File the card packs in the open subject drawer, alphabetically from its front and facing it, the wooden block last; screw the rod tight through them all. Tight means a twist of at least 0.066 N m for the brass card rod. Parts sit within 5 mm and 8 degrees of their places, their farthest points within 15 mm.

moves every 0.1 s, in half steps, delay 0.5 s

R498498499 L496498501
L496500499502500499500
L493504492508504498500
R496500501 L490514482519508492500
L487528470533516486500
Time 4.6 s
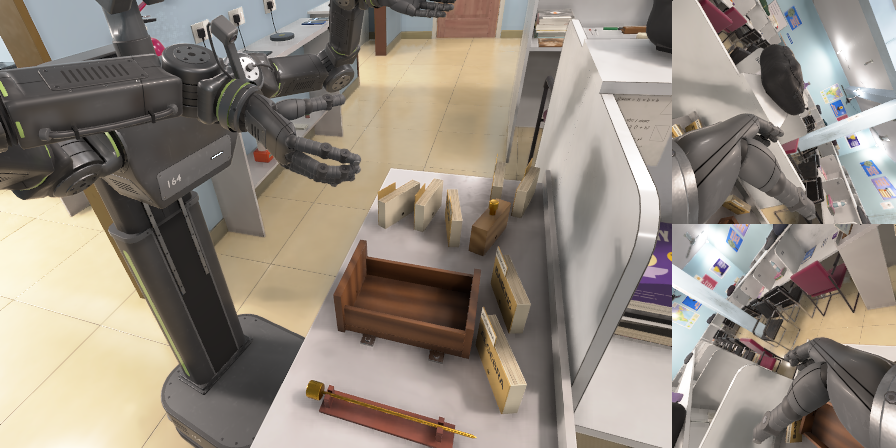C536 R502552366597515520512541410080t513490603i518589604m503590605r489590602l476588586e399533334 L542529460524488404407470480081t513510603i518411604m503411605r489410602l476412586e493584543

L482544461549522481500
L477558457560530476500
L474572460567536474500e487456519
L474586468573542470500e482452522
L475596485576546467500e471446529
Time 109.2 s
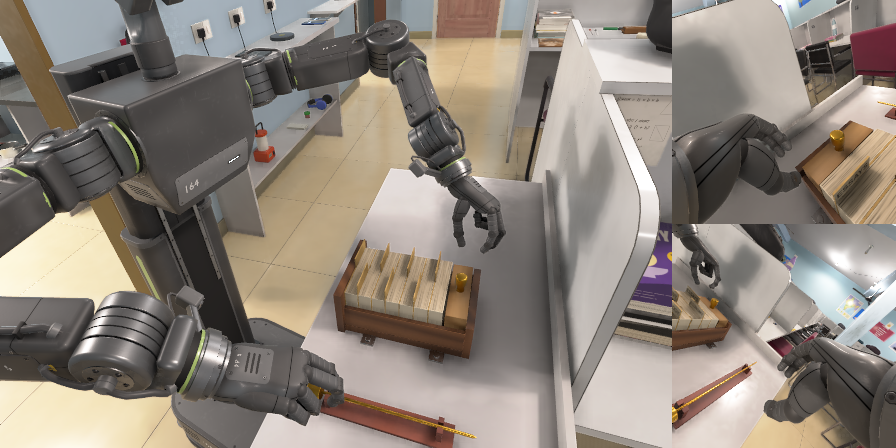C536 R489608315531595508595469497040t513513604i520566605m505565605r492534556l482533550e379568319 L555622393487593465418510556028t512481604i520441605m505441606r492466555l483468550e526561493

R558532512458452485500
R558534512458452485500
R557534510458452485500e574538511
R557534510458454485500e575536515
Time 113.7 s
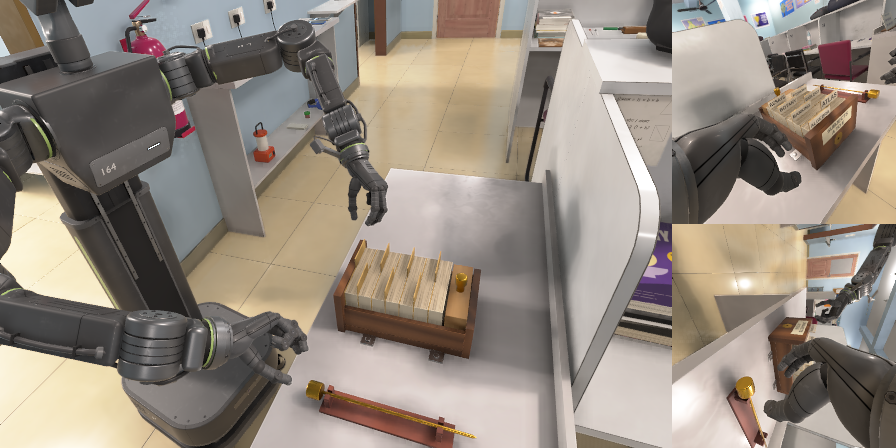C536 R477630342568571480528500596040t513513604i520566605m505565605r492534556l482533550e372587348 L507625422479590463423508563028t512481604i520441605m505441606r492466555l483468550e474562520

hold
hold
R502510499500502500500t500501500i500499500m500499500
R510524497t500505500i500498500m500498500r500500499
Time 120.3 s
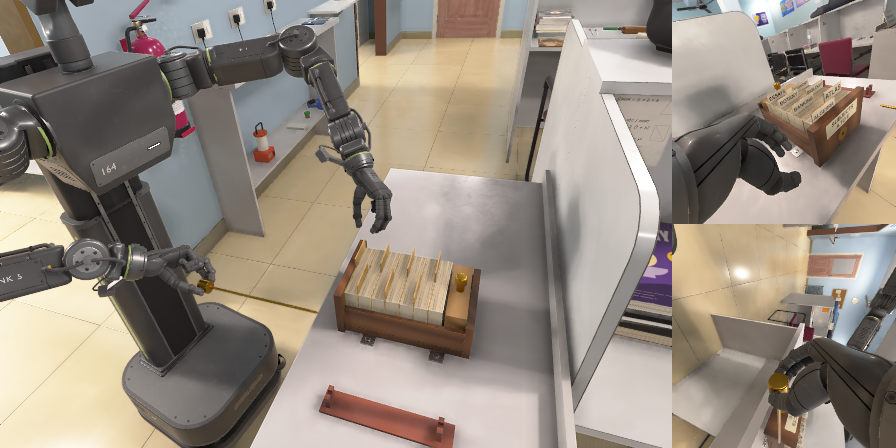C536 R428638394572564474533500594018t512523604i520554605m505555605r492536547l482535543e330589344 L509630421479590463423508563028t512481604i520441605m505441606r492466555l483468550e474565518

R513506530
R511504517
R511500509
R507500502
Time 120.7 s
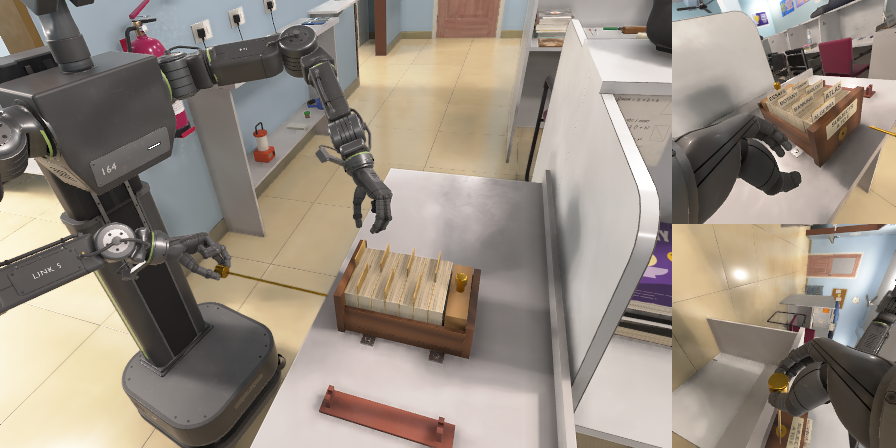C536 R432641407572565475533500594019t512523604i520554605m505555605r492536547l482535543e340601347 L509630421479590463423508563028t512481604i520441605m505441606r492466555l483468550e474565518

hold
hold
R498498501
Ri499490496
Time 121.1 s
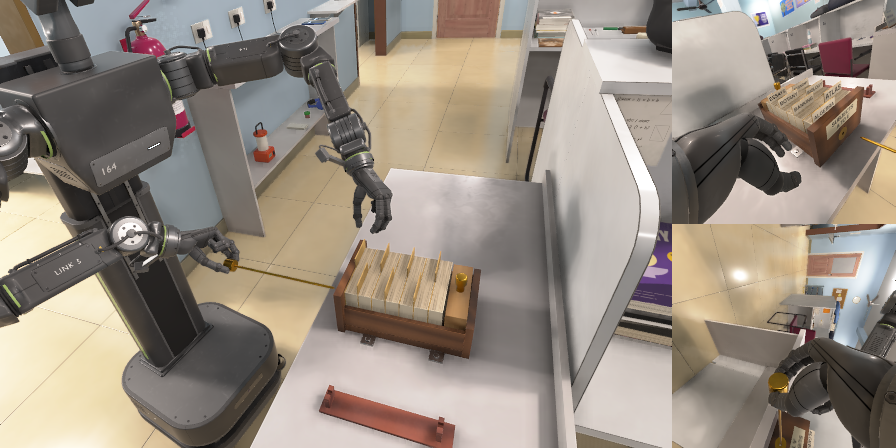C536 R435642412571566475533500594019t512523604i520554605m506555605r492536547l482535543e345606349 L509630421479590463423508563028t512481604i520441605m505441606r492466555l483468550e474565518

hold
R500502500
R502508499499500496500t503521493i498489497m499490496
R502510499t504523491i498488496m499489495
R504508499t504524491m499488495
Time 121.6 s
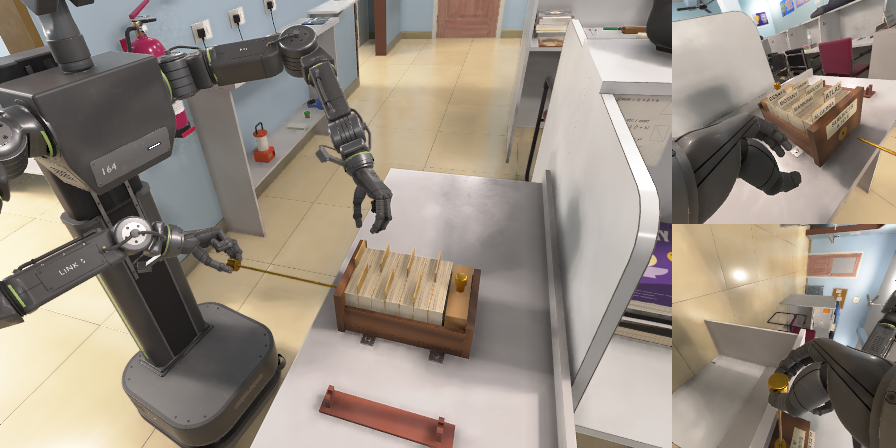C536 R436642413571566475533500594019t512523604i520554605m506555605r492536547l482535543e346606349 L509630422479590463423508563028t512481604i520441605m505441606r492466555l483468550e474565518

R504504499t503523491m499489495
R506502498t502523491i497487496
R506500498
R506498498
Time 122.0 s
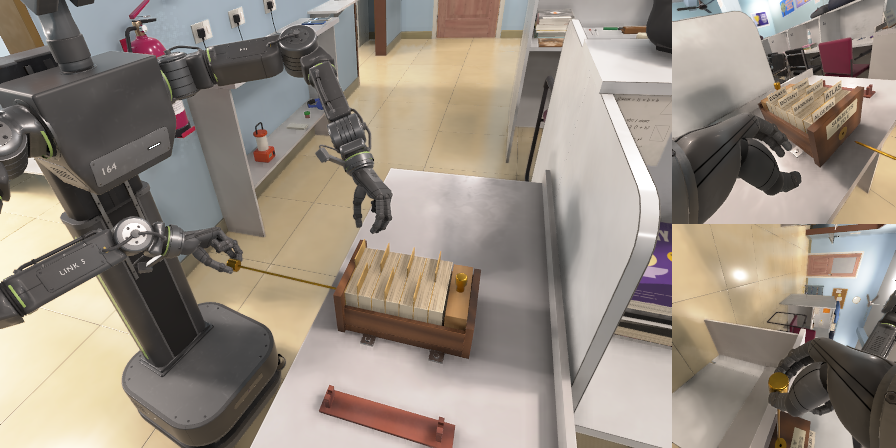C536 R437643413571565475533500594019t512523604i521554605m506555605r492536547l482535543e346606350 L509630422479590463423508563028t512481604i520441605m505441606r492466555l483468550e474565518

R506498498
R506498498
R506498498
R506498498
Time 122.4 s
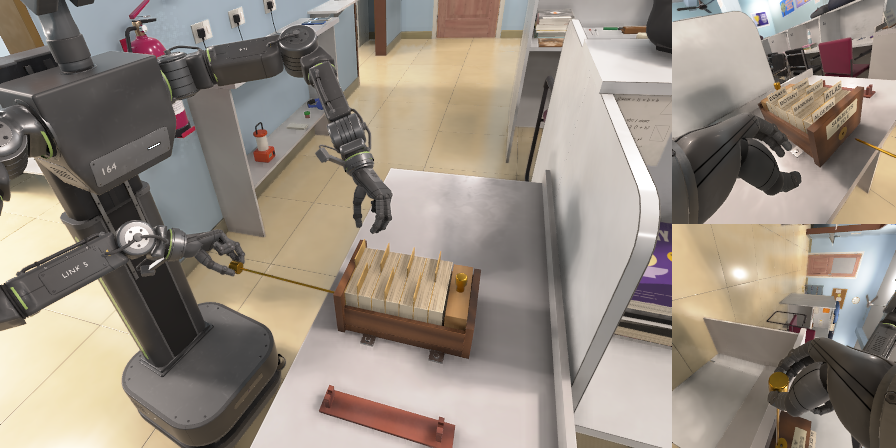C536 R438644412572564475533500594018t514524604i521555605m504555605r492536547l482535543e346607350 L509630422479590463423508563028t512481604i520441605m505441606r492466555l483468550e474565518

hold
hold
Rt501523491
hold
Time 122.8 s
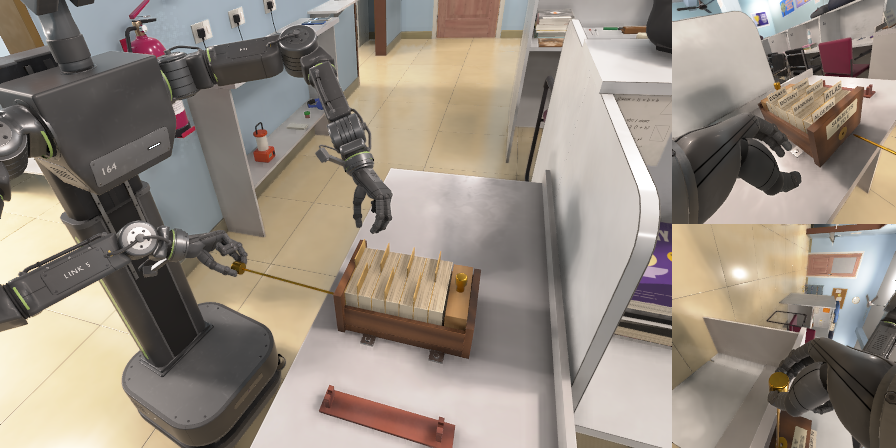C536 R439644412572564475533500594018t514524604i520555605m504555605r492536547l482535543e347607350 L509630422479590463423508563028t512481604i520441605m505441606r492466555l483468550e474565518

hold
R498498501498498499500
R498498501498496499500
R498496501499494498500
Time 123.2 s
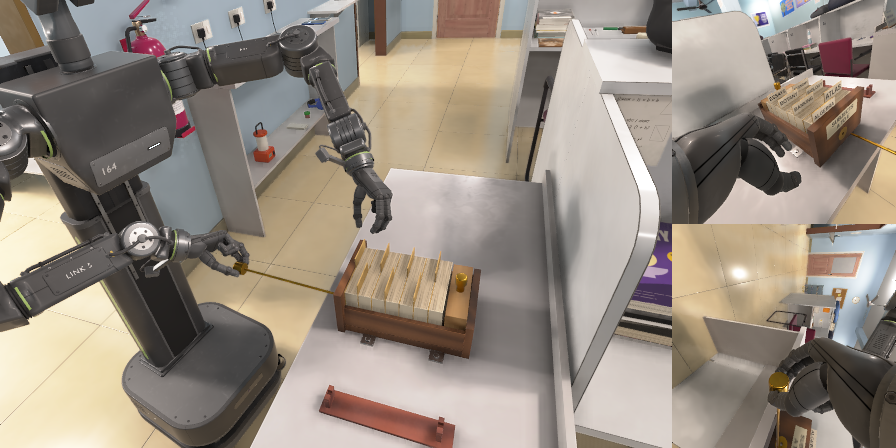C536 R440644411572564475533500594018t514524604i520555605m504555605r492536547l482535543e348607350 L509630422479590463423508563028t512481604i520441605m505441606r492466555l483468550e474565518

R498496501499494498500t500523492m501489496
R496496501
R496498501499496496500
R498498501499496498500t501522492i499488496m499489496
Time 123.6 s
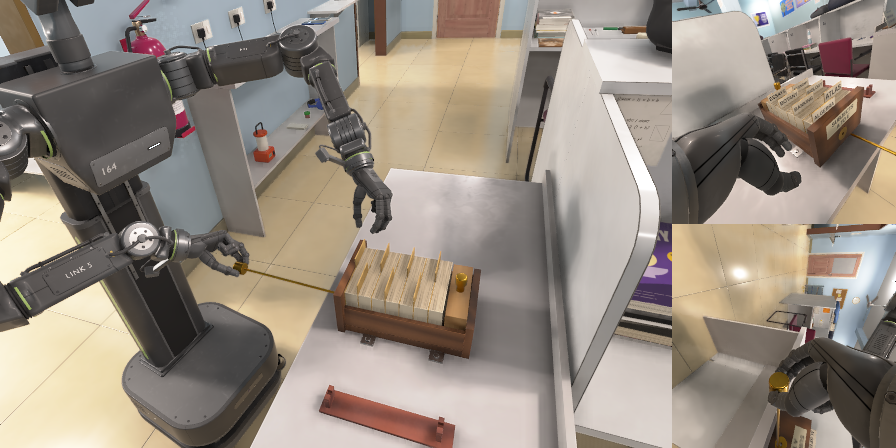C536 R440644411572564475533500594018t513524604i520555605m504555605r492536547l482535543e348607350 L509630422479590463423508563028t512481604i520441605m505441606r492466555l483468550e474565518

R500498500499496498500t502521493m499490496
Rt503519494i498490497
R500498500m500491496
Rt503518494i498491497
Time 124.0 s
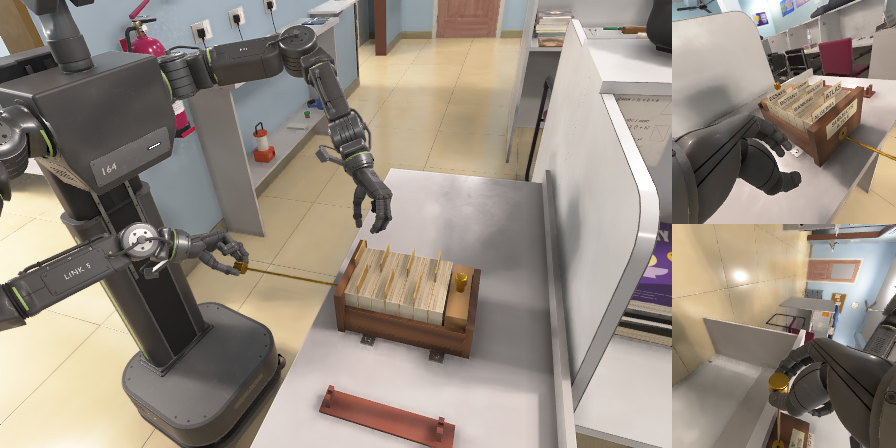C536 R440643411574563477530501595018t512524604i520554605m506555605r492536547l482535543e348605349 L509630422479590463423508563028t512481604i520441605m505441606r492466555l483468550e474565518

hold
Rt503520493i499490496
Rt503522493i499489497m499490496
R498498501500502500500t503523491i498488496m499489495
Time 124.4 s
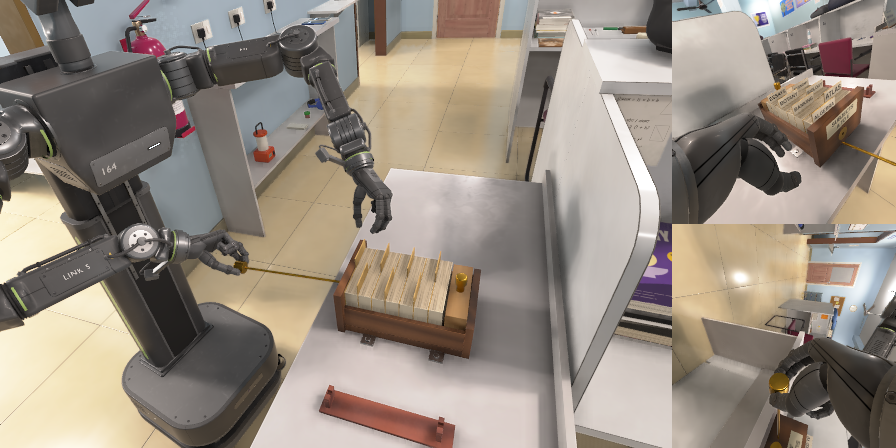C536 R440643411575562478528500596019t511523604i520554605m505555605r492536547l482535543e348605349 L509630422479590463423508563028t512481604i520441605m505441606r492466555l483468550e474565518

R496500501500504500500t503524491i498487496m499488495
R496500501499506498500
R495500504499506498500
R495502504499506498500
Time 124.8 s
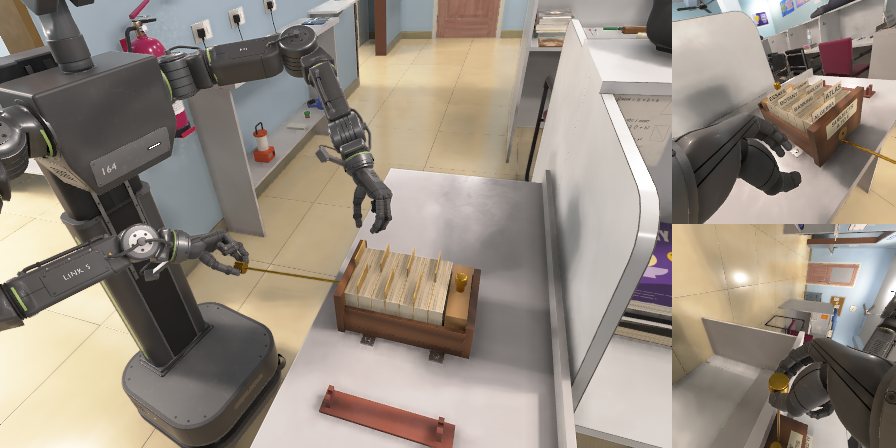C536 R440643411575562478528500596019t512523604i520554605m506555605r492536547l482535543e348605349 L509630422479590463423508563028t512481604i520441605m505441606r492466555l483468550e474565518

R495502504500506500500t503522492i498488496m500489496
R496502501500506500500
R500500500500506500500
Rt503521493m500490496
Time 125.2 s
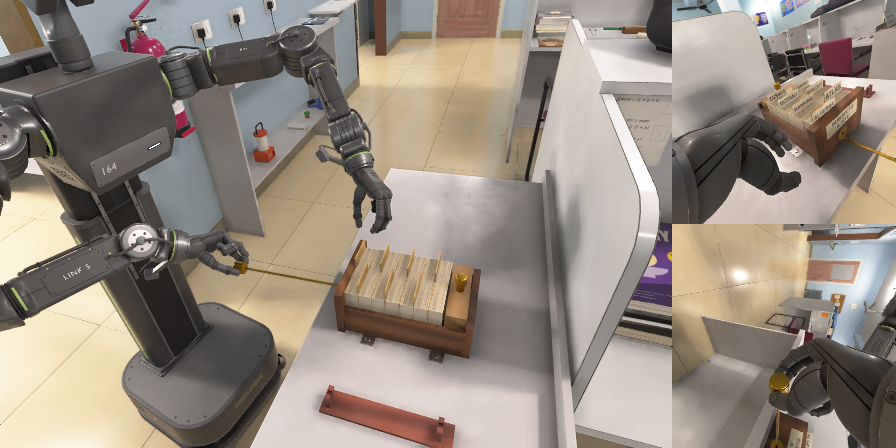C536 R440643411575562476530500595018t512524604i520554605m505555605r492536547l482535543e347605349 L509630422479590463423508563028t512481604i520441605m505441606r492466555l483468550e474565518

hold
Rt503520493i498489496
hold
hold
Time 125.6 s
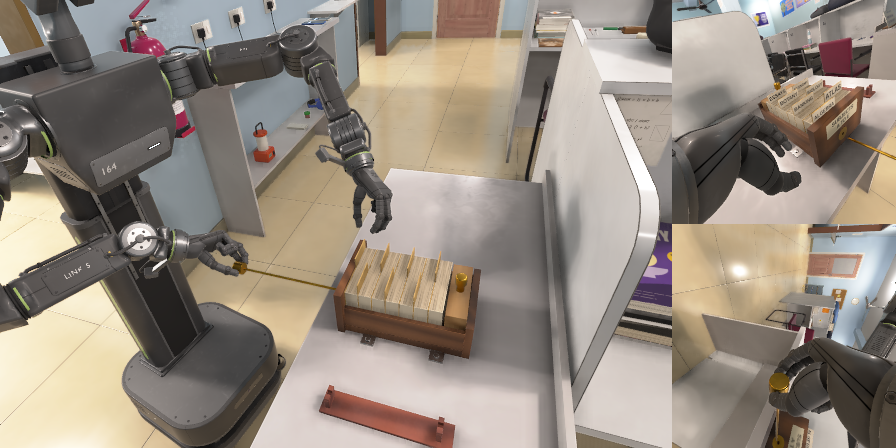C536 R440644411574562473534500594018t512524604i520554605m505555605r492536547l482535543e347608350 L509630422479590463423508563028t512481604i520441605m505441606r492466555l483468550e474565518

R498496501t503520493
R501494502e507494496
R501492502e509492495
R502492501
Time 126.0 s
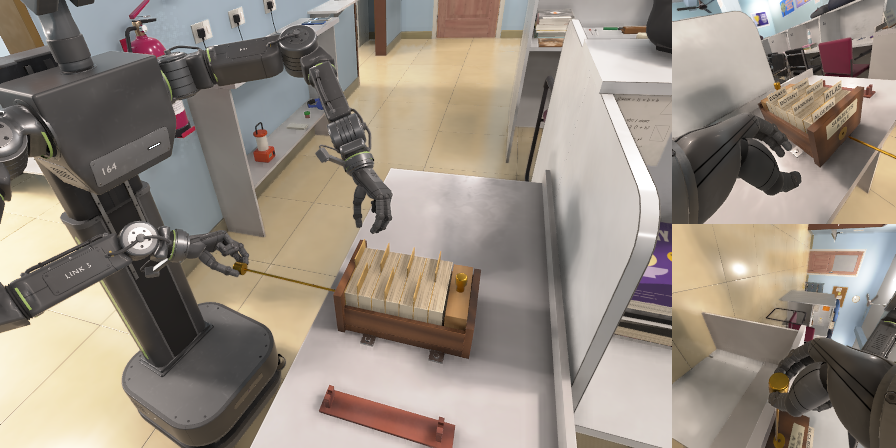C536 R440644411573562473535500594018t512524604i520554605m505555605r492536547l482535543e347608351 L509630422479590463423508563028t512481604i520441605m505441606r492466555l483468550e474565518

R502492501t503521493
R502492501
R500492500
R502492499
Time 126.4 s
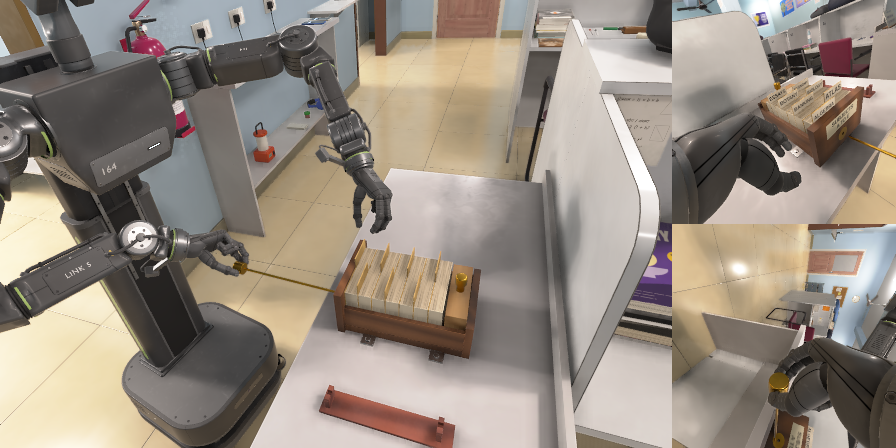C536 R440644411573562473535500594018t513523604i520554605m505555605r492536547l482535543e347608351 L509630422479590463423508563028t512481604i520441605m505441606r492466555l483468550e474565518

R504494499
R510496497
R512498497
R512498497
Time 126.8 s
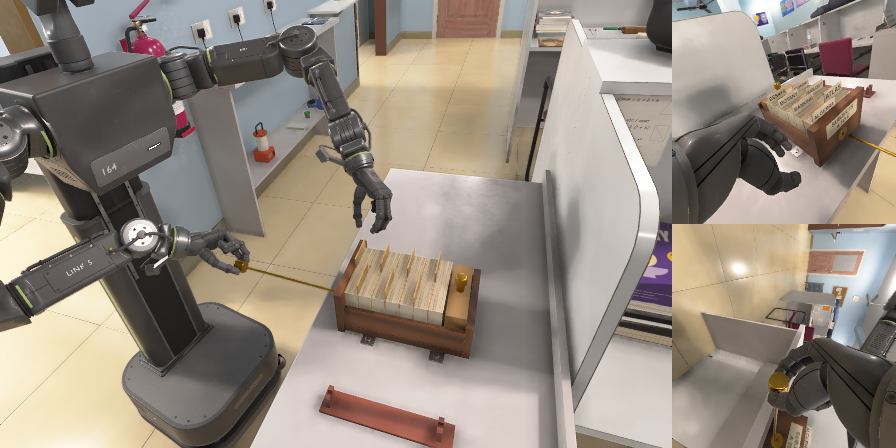C536 R441643411573562473535500594018t513523604i520554605m505555605r492536547l482535543e348607350 L509630422479590463423508563028t512481604i520441605m505441606r492466555l483468550e474565518

hold
Rt500522492i498488496
Rt500523491m499490496
Rt500524491
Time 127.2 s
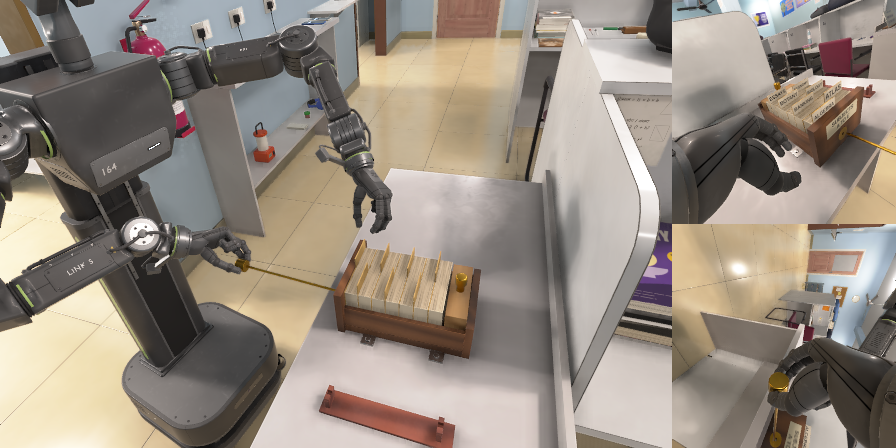C536 R442642411573562473535500594018t514523604i520554605m505555605r492536547l482535543e349607350 L509630422479590463423508563028t512481604i520441605m505441606r492466555l483468550e474565518

Ri497487496m500489496
Rt500525490m500489495
R502500499
R496500501t500524491
R492500502499500498500
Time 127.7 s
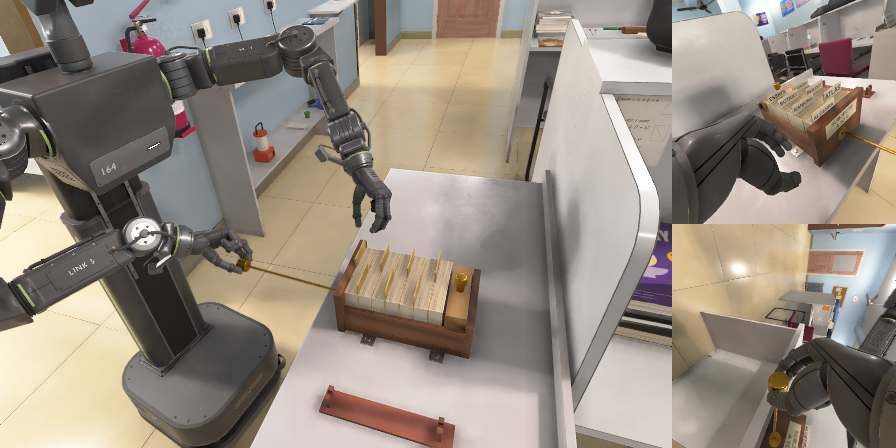C536 R443641411573562473535500594018t514524604i521554605m505555605r492536547l482535543e350606350 L509630422479590463423509563028t512481604i520441605m505441606r492466555l483468550e474565518

R488500501499500496500
R486500502498498494500
R488500501498494492500
R492502500498494492500t501522492i499487496m500490496
R494502502498496494500
Rt500522492i498488496
